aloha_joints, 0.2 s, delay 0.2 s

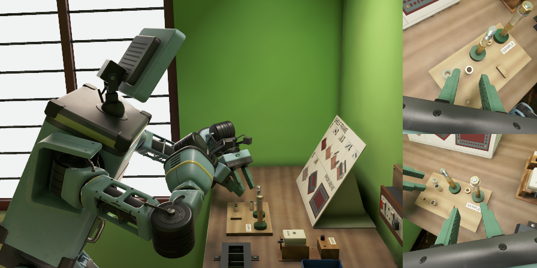R joints 102 35 -66 131 -126 85 54, 481 -51 149, 56 38 -73, 56 -83 -1, 35. L joints 74 36 -35 120 -118 89 9, 518 132 88, 38 -46 -80, -76 -65 1, 33. Torso joints 386. Base. Camera 500 -1390 662, -8 97 -25, 100 7 -4
[1.284, 0.635, -0.618, 2.100, -2.068, 1.548, 0.148, 0.30, 1.785, 0.613, -1.149, 2.281, -2.201, 1.479, 0.943, 0.32, 0.386, 0.000, 0.000, 0.000]

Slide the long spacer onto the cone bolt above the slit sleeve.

[1.266, 0.626, -0.633, 2.083, -2.095, 1.522, 0.136, 0.30, 1.785, 0.614, -1.149, 2.281, -2.201, 1.479, 0.942, 0.32, 0.386, 0.000, 0.000, 0.000]
